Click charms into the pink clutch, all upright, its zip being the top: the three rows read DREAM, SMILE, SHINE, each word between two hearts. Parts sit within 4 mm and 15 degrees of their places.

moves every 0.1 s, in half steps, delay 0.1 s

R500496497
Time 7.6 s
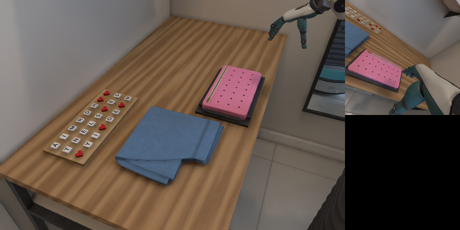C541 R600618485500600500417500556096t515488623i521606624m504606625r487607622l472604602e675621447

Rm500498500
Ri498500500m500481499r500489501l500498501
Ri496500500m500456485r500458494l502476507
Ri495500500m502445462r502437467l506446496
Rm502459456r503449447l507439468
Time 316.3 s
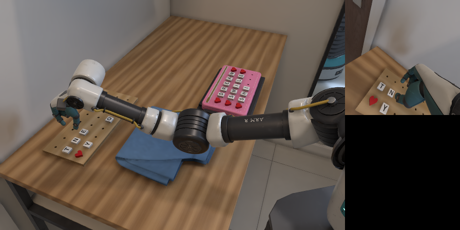C541 R417655415499600501407499536018t515524624i515570625m507544574r490540566l479539559e513633384

R504548505
R504546505
R503548502
R504548501
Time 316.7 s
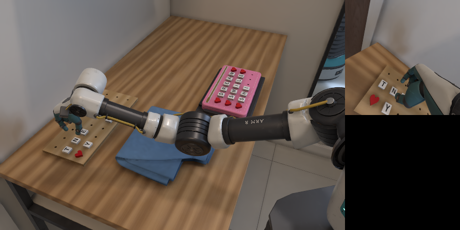C541 R417663416499600501407499537018t515524624i515570625m507544574r490540566l479539559e514636385

R503538500
R504528498
R504514498
R504506498
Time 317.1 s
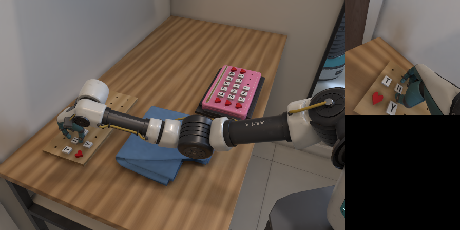C541 R417672416499600501407499537018t515524624i515570625m507544574r490540566l479539559e516638384

R503500500
hold
hold
Rt499505500i499496500
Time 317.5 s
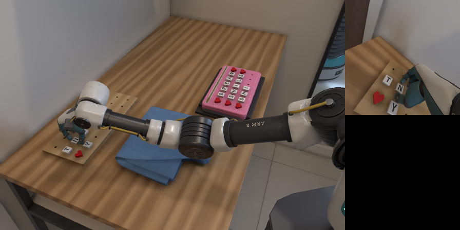C541 R417673416499600501407499537018t515524624i515570625m507544574r490540566l479539559e516639384

R504498498
Ri500496500
Rt500506500i501495500
Rt500506500
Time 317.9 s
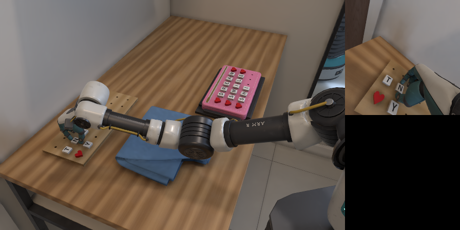C541 R417673416499600501407499537013t515527625i515566625m507544574r490540566l479539559e516639384

R503498500i500496500
Rt500504498i500498499
R501496498t501508497i501493498m500500498r500500498l500501498
R503488500t501510497i501492497m500500497r500500497l501500497
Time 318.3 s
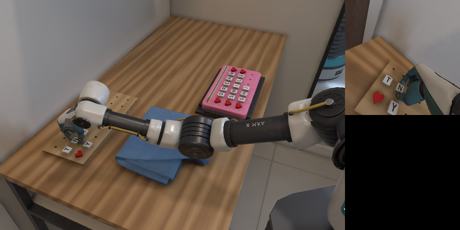C541 R417673416499600501407499537011t515528625i515564625m507544574r490540566l479539559e516639384

R503478500i501492498m500500497l501500497
R503462500m500500497r500500497l501501497
R506452499t500508498m500500497r500500497l500500498
R515444506500496500500m500500497l500500498
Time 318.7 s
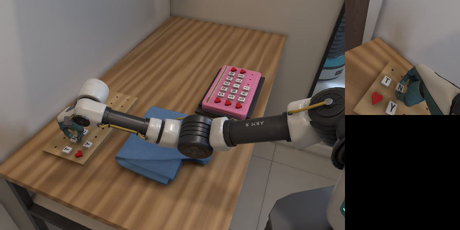C541 R417670417499600501407499537009t515529624i515564625m507544570r490540563l479539556e516638385

R529444518500490500500m500500497r500500497l500500498
R544446535500482500500
R557454547500474500500t501508498m500500497r500501497l500501498
R570464556500470500500
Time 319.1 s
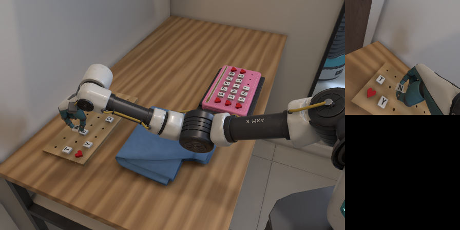C541 R421660420499600501405499531010t515529624i515564625m507544567r491540559l479540553e518638391

R577474561498466499500m500500497r499501498l500501498
R575484557498466499500
R567492551498470499500
R553494539500476500500m500501499r500501499l500501499
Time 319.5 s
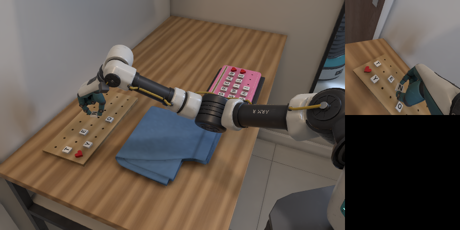C541 R437655433499600501400499507010t515529624i515564625m507544563r490541557l478541551e535636414

R539494528499484502500
R522496514499490502500
R511496505
hold
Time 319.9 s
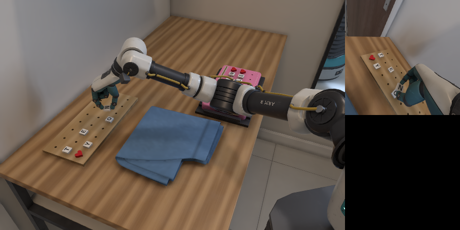C541 R443655438498600500400498496010t515529624i515564625m507545563r490542556l478542550e542632422

hold
hold
B497500497
B488501489
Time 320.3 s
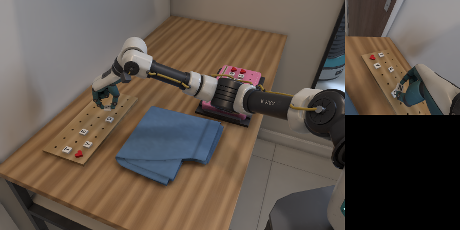C541 R443655438499600500400499496010t515529624i515564625m507545563r490542556l478542550e542632422

B476502477
B463502464
B452503454
B443505446
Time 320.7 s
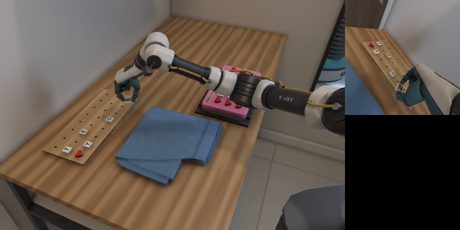C541 R464655452499600500400499505010t515529624i515564625m507545563r490542556l478542550e559631428

B439506441
B436506438
B437506439
B439506440
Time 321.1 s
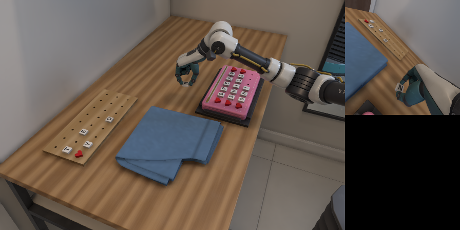C541 R518654476498600501402498522010t515529624i515564625m507545563r490542556l478542550e603631435

B445505446
B454504455
B464503465
B476502476
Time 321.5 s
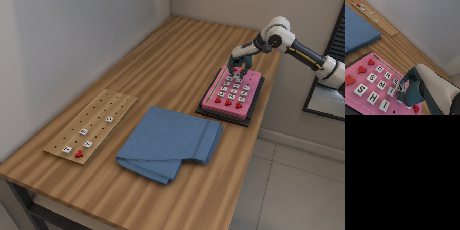C541 R566654489498600501407498536010t515529624i515564625m507545563r490542556l478542550e646632435

B488501488
hold
hold
hold
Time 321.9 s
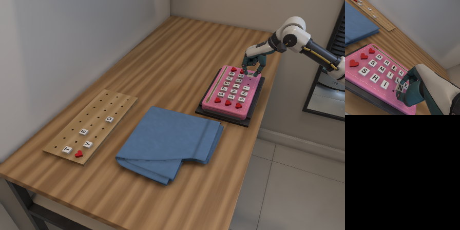C541 R574655491499600501408499539010t515529624i515564625m507545563r490542556l478542550e657632434

hold
hold
hold
hold
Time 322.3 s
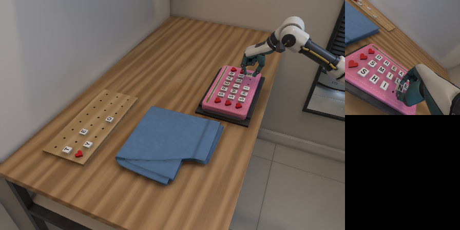C541 R575655491499600501408498539010t515529624i515564625m507545563r490542556l478542550e657632434

hold
hold
R502496497
hold
